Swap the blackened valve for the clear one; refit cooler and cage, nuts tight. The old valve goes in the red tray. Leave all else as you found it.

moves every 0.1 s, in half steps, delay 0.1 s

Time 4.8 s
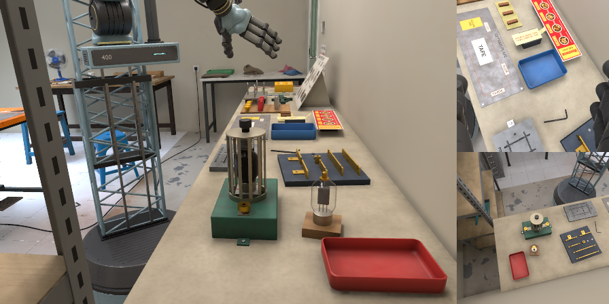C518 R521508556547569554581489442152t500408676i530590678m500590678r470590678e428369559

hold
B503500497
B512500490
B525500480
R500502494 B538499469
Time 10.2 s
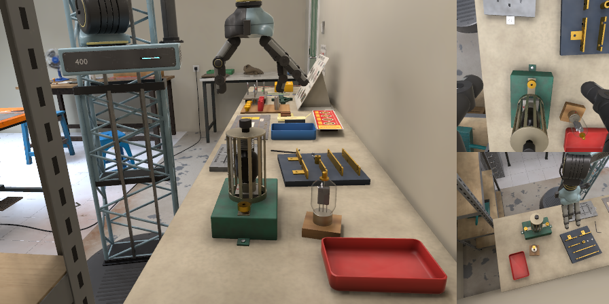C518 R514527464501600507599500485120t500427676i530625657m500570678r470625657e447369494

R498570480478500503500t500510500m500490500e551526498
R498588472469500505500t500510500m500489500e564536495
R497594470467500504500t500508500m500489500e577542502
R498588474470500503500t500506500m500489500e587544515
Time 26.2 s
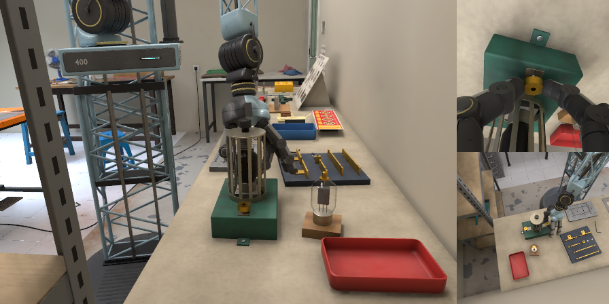C518 R512573445505595468599499514017t500479675i530597675m500520678r470594676e501404517

R497498497498466499500
R499496497498462499500e535534555
R498494499498460499500
R495496496498472499500
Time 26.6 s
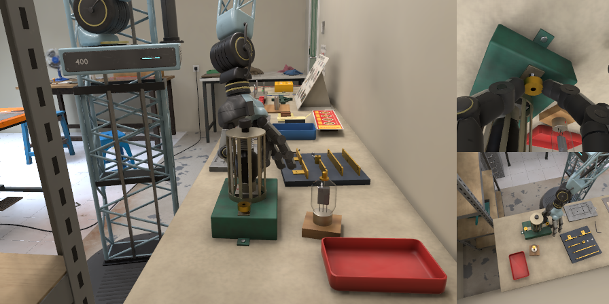C518 R512572445514594470592499540017t500479675i530596676m500520678r470594676e509411529

R498498499498488499500
hold
R500500500500500500500
R497500501
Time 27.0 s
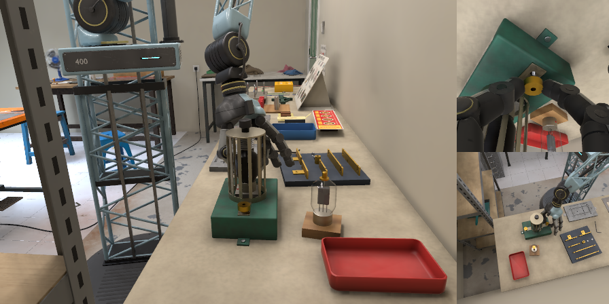C518 R512572444516594471589499545017t500479675i530595676m500520678r470594676e510412530

R487496502
R472492503
R452494506
R441500508498500499500
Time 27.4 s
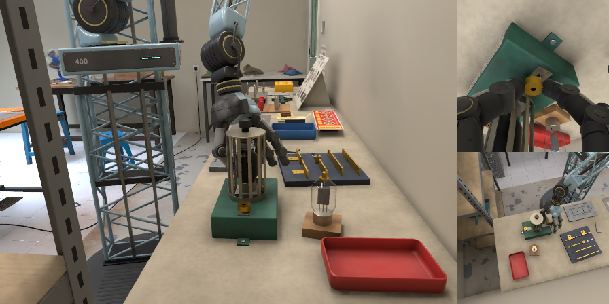C518 R506571445516594471589499545017t500479675i530595676m500520678r470594676e510412531

R452514506
R476526503t500515494i500499500m500475489
R492524499t500506498m500489496
R498512499t500499500i500501500m500500501
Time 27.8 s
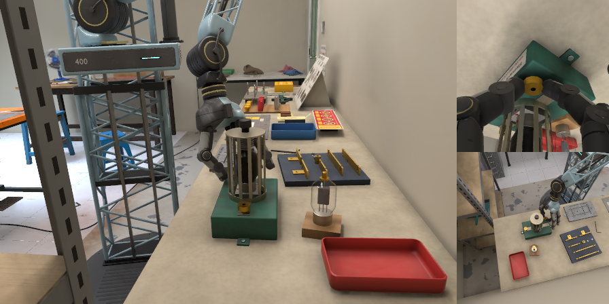C518 R500575446516594470589499545018t500478675i530594676m500520677r470594676e513418532

Ri500501500m500501501
Rm500501500
R500502500t500500499m500502500
Rt500499499i500503498m500504500r500504498
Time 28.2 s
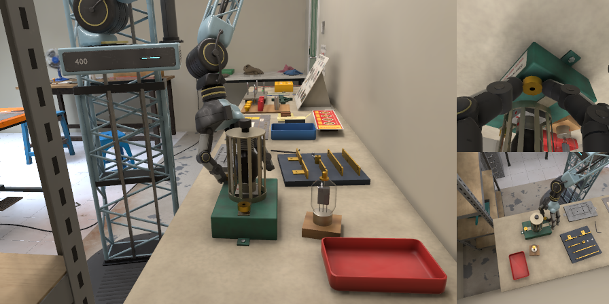C518 R500575446516594470589499545021t500476676i530596676m500521677r470594676e513418532

Rt500494500i500509495m500508501r500510495
Rt500493500i500517490m500509501r500515492
Ri500519488m500510501r500521488
Rt500500501i500521485m500504501r500522485
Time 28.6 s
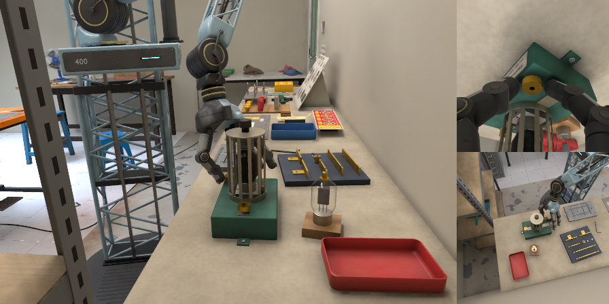C518 R500575446516594470589499545033t500470675i530610668m500526677r470609668e513418532

R505486504502504501500t500503500i500513490m500496500r500515489
R512466508504512501500t500510497i500503498m500485496r500502498e468442494
R522452511507526498500t500516494i500492506m500475491r500493506
R530452518513538492500t500517494i500492506m500476490r500492506
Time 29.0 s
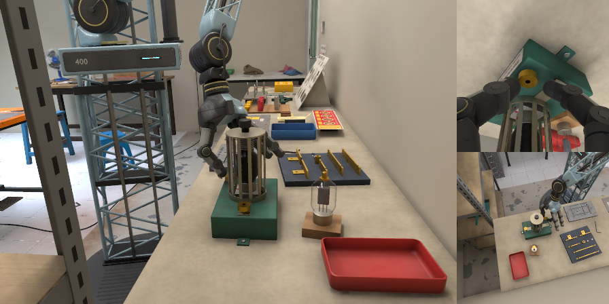C518 R502569448514595471593498537013t500478674i530620661m500514674r470620661e507408530

R539452517515546486500t500496502i500505496m500510504r500505496
R546448513514556477500e420416447
R556446509510568468500e440438477
R561454501505572466500t500494502e476468515
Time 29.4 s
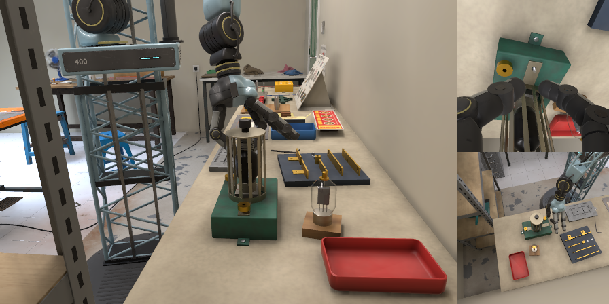C518 R512559450518595473598480496022t500476675i530624657m500522677r470624658e492390521

R562464489498574468500e506494546
R564472478491574474500e519508552
R560478469489574482500
R555486459492574491500
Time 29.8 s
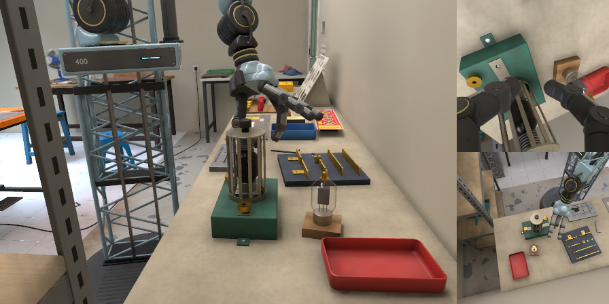C518 R525552446518590459577462449027t500474676i530625657m500524678r470624657e493390528

R553494452497574497500
R546498443500574500500
R538500441503574503500
R531500436505576504500
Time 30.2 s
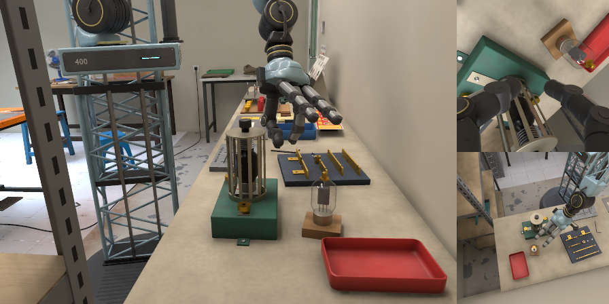C518 R534551435494590456538461416027t500473676i530625657m500524678r470624657e494395516

R523500430508576502500
R511500426510576501500e508560410
R499498426513574500500
R486498424513574498500
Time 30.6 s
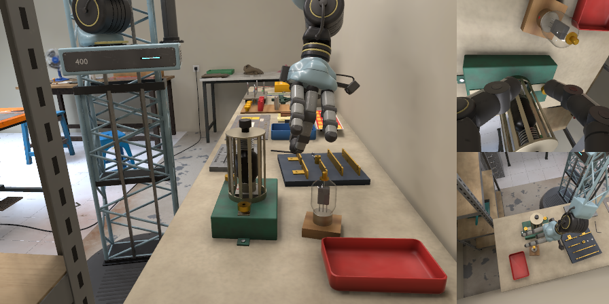C518 R536551420473592472487468406027t500473676i530625657m500524678r470624657e496407499

R480500426514576496500
R469506431514576494500
R458512434513576492500
R449518442512576489500
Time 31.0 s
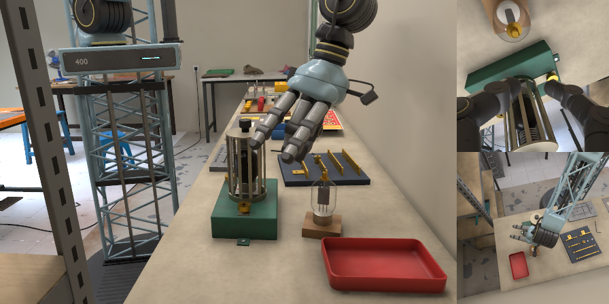C518 R530552406468595499438478425027t500473676i530625657m500524678r470624657e493419480

R442526450513576487500
R435534460511576485500
R430538469511576487500
R428540483511574487500
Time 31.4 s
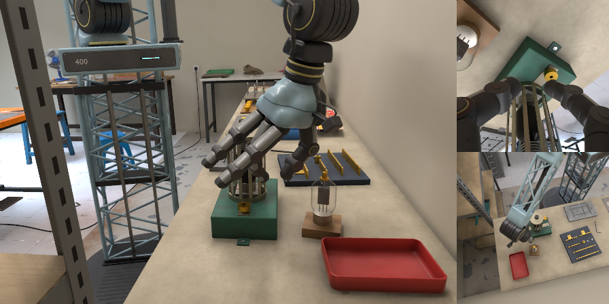C518 R517559398484596521405491469027t500473676i530625657m500524678r470624657e482424465

R432542491511572487500
R442534496508558488500
R458524501505542491500
R478512503502522494500
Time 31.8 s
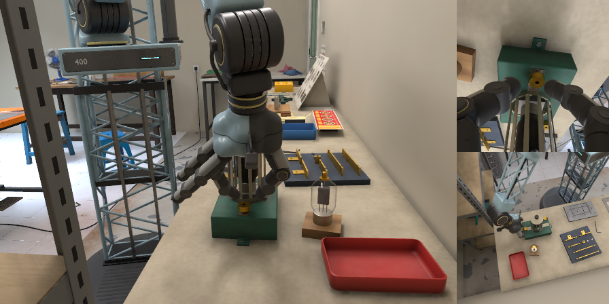C518 R506566397503595530401499511027t500473676i530625657m500524678r470624657e471423456

R491504501501508498500
hold
hold
R501514504
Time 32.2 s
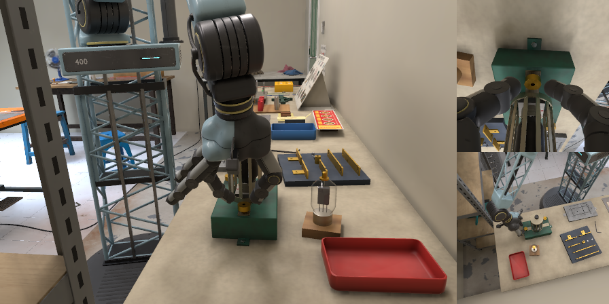C518 R505567397505595530401500515027t500473676i530625657m500524678r470624657e470422455

R500526506500498500500
R501534509499498502500
R498532506
R483522507
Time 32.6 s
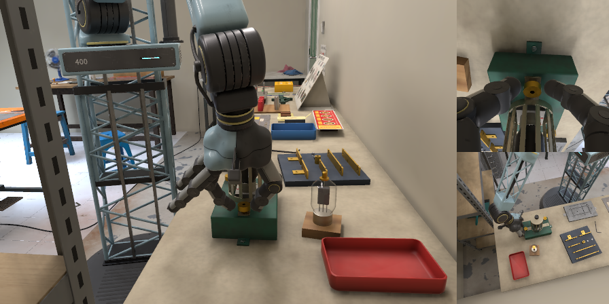C518 R505573399504595530401499514027t500473676i530625657m500524678r470624657e472426455

R472508508
R485498520
R507498536
R509500551t500503499
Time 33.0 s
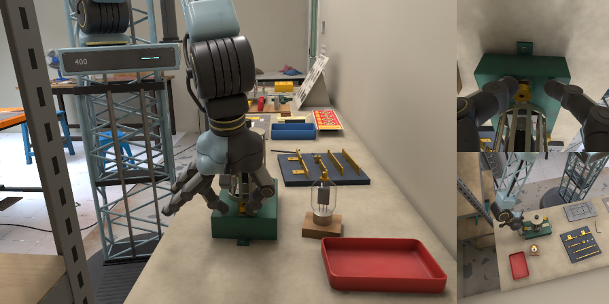C518 R503574402504595529401500514032t500469677i530625657m500524678r470624657e471424455

R501500551t500505499
R525498527t500506499
R557500499t500507499
R547502477t500503499
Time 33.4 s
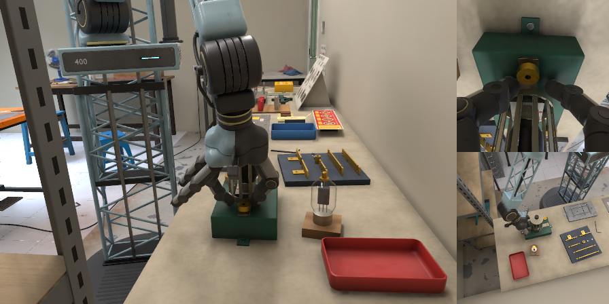C518 R509574407504595530401500514027t500474676i530625657m500524678r470624657e474423458

R507500464t500500499
R492498451t500499500
R496500448m500489497
R473502472m500487497
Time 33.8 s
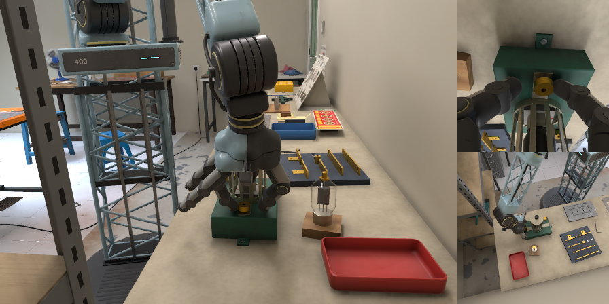C518 R509574399503595530401499514035t500474675i530625657m500533680r470624657e474428455

R441500502m500486497
R455496523m500493498
R495498536m500501500
R508500549m500504501
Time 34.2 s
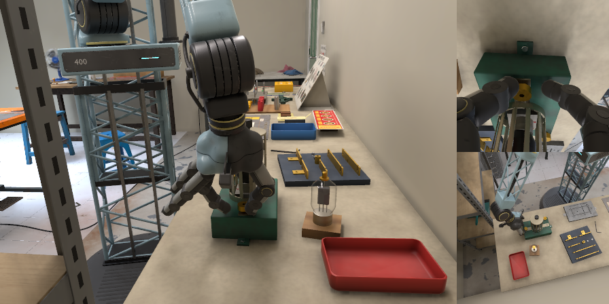C518 R503574401504595529401500514028t500469677i530625657m500521677r470624657e471424455

R502500551t500505499
R525498527t500506499
R557500499
R547502477
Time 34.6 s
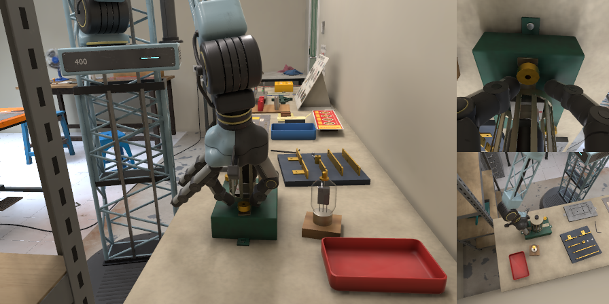C518 R509574407504595530401500514027t500474676i530625657m500524678r470624657e474423458

R507500464t500500499
R492498451t500499500m500493499
R496500448m500489498
R473502472m500487497
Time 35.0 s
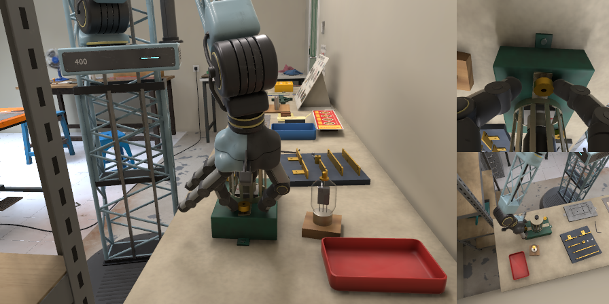C518 R509574399503595530401499514035t500474676i530625657m500533680r470624657e474428455

R441500502m500486496
R455496523m500493498
R495496536m500501500
R509500549m500504501
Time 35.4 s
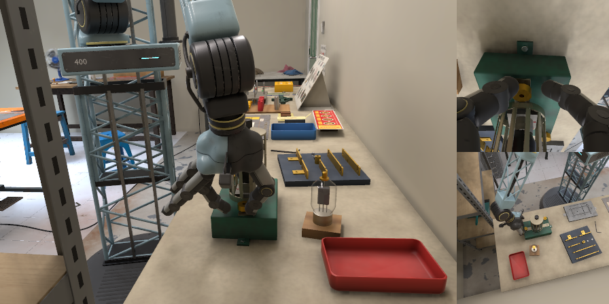C518 R503574402504595529401500514028t500469677i530625657m500520677r470624657e471423455

R502500551t500505499
R525498527t500506499
R557500499t500506499
R547502477t500503499
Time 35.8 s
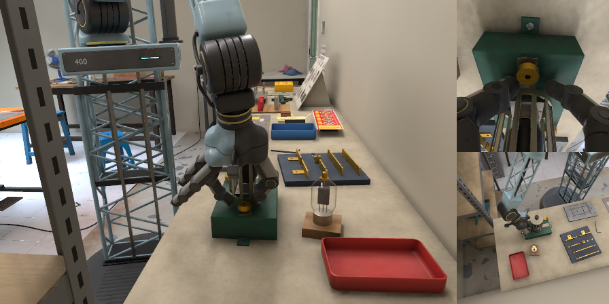C518 R509574407504595530401500514027t500473676i530625657m500524678r470624657e474423458

R507502464t500500499
R491500449t500499500
R496502446m500491498
R474500471m500488498
